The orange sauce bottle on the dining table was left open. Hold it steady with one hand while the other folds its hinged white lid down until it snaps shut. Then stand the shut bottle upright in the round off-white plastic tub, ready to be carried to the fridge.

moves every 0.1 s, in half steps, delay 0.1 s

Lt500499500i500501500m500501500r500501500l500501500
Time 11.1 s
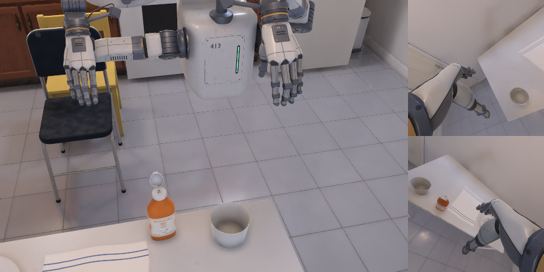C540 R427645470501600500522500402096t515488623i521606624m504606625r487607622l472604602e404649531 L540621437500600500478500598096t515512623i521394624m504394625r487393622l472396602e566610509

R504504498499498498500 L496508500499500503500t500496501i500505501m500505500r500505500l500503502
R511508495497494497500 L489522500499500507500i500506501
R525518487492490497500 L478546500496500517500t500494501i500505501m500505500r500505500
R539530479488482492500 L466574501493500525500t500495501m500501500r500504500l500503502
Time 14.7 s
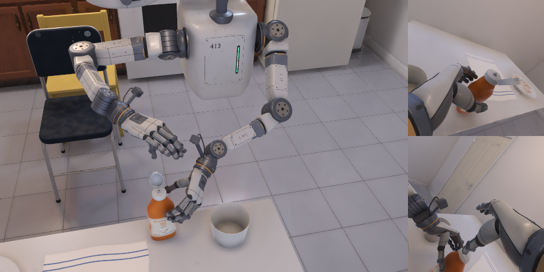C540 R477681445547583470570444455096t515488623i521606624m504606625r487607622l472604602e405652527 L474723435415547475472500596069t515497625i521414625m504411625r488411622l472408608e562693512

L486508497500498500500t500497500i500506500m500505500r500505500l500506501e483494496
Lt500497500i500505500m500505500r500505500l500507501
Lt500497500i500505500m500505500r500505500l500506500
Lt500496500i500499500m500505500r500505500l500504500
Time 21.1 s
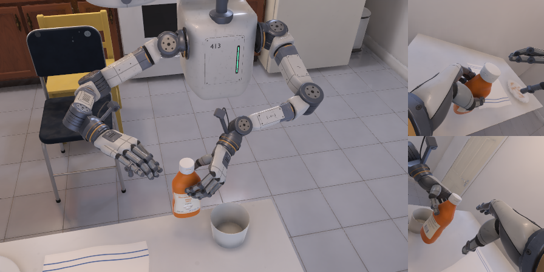C540 R463681427547583469570444455096t515488623i521606624m504606625r487607622l472604602e414670513 L492697434414546478475499597044t515481624i520422625m504422626r486423622l473427609e584675505

L565500499
L574500500497500499500
L576500501
L574500500
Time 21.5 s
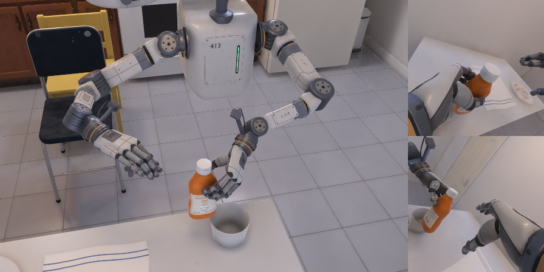C540 R463680427547583469570444455096t515488623i521606624m504606625r487607622l472604602e414670513 L505698434415547477475501597044t515481624i520422625m504422626r486423622l473427609e593673509

L573504498497502499500e547478524
L560522499e533492523
L544542501e517514521
L522558502e498536516
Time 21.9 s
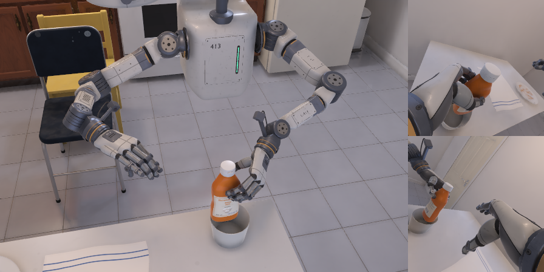C540 R463680427547583469570444455096t515488623i521606624m504606625r487607622l472604602e414670513 L520700434415547477475502597044t515481624i520422625m504422626r486423622l473427609e603671514

L508568499500498500500t502468490i500518496r501505499e486546512
L500564500
L500556500
L500544500
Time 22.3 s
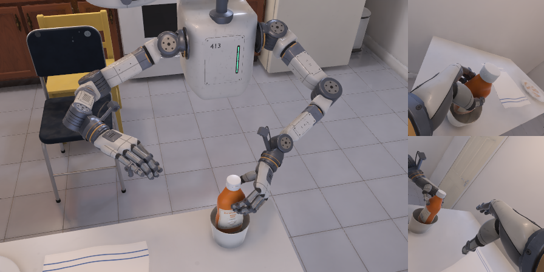C540 R463680427547583469570444455096t515488623i521606624m504606625r487607622l472604602e414670513 L523715434415547477475502597044t515481624i521422625m504422626r487423622l473427609e601680518

L500534500
L500522500
L501512502
hold
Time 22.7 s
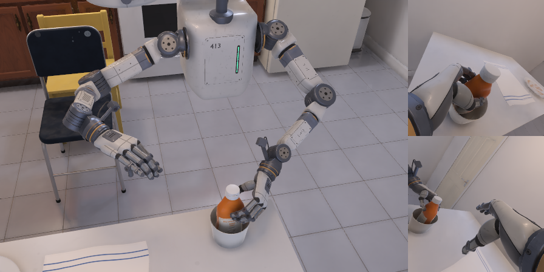C540 R463680427547583469570444455096t515488623i521606624m504606625r487607622l472604602e414670513 L523723433415547477475502597044t515482624i521422625m504422626r487423622l473427609e598685519

hold
hold
L500504500t501483497i500509499m501506499r500502500
L500502500t499500500i500501500m500501500r500500501
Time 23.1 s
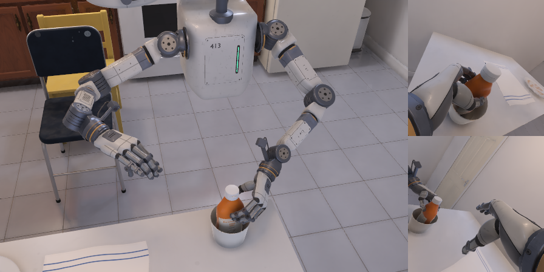C540 R463680427547583469570444455096t515488623i521606624m504606625r487607622l472604602e414670513 L522723434415547477475503597044t516481624i521422625m504422626r487423622l473427609e598686519

Lt499502500i500498500m500498500r500498500l500498500
L503500501t499504500i500496500m500496500r500496500l500495500
L508496503t499512500i500490500m500489500r500493500l500486500
L513488505t500524499i500477499m500478499r500481500l500481498
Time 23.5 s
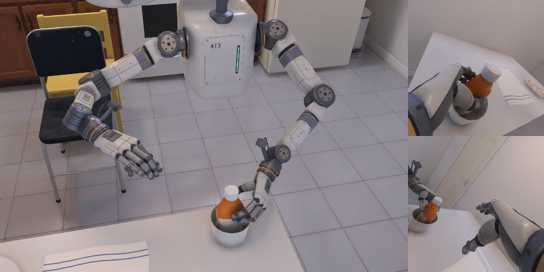C540 R463680427547583469570444455096t515488623i521606624m504606625r487607622l472604602e414670513 L523723434415547477475502597051t516485625i521418625m504419626r487420622l472424609e598686519

L526476506t500526498m500477499r500476500l500478495
L539466510i500487499m500483499r500480499
L551456513i500496500m500493500r500489499l500489495
L559450517t500502500i500497500
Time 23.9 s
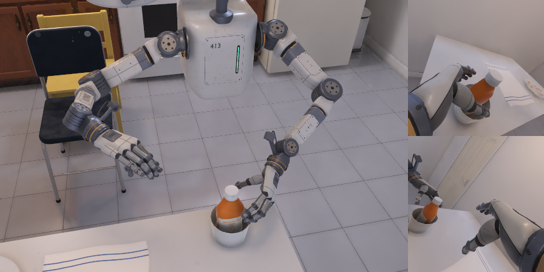C540 R463680427547583469570444455096t515488623i521606624m504606625r487607622l472604602e414670513 L530717436415547477475502597096t515512623i521396625m504394625r487396622l472400605e603681521

L562446518
L559448517
L544462512
L526478506
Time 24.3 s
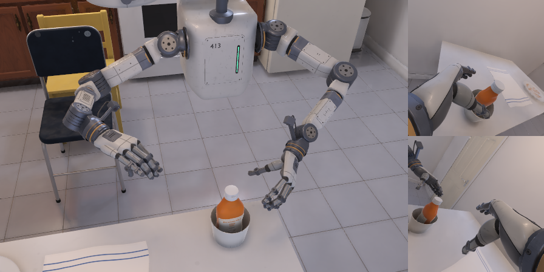C540 R463680427547583469570444455096t515488623i521606624m504606625r487607622l472604602e414670513 L543706439415547476474502597096t515513623i521394624m504394625r487393622l472396602e614669526

L512490504
L503496501
hold
hold
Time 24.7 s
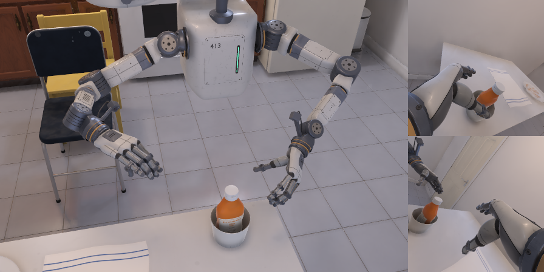C540 R463680427547583469570444455096t515488623i521606624m504606625r487607622l472604602e414670513 L545704440415547477475502597096t515512623i521394624m504394625r487393622l472396602e617664527

hold
hold
hold
hold
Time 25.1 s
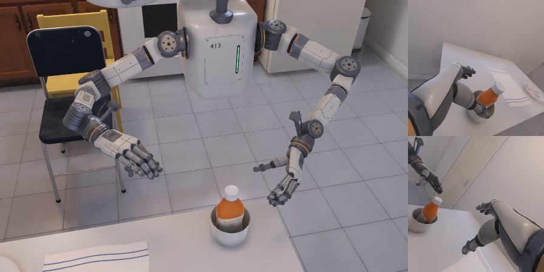C540 R463680427547583469570444455096t515488623i521606624m504606625r487607622l472604602e414670513 L545704440415547477475502597096t515512623i521394624m504394625r487393622l472396602e617664527

hold
hold
hold
hold
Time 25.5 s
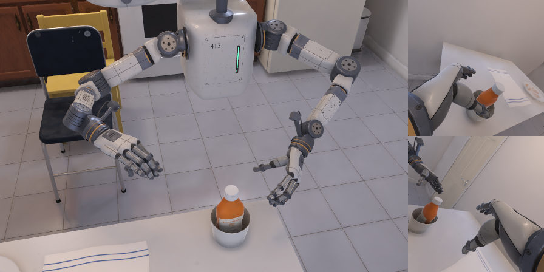C540 R463680427547583469570444455096t515488623i521606624m504606625r487607622l472604602e414670513 L545704440415547477475502597096t515512623i521394624m504394625r487393622l472396602e617664527

done
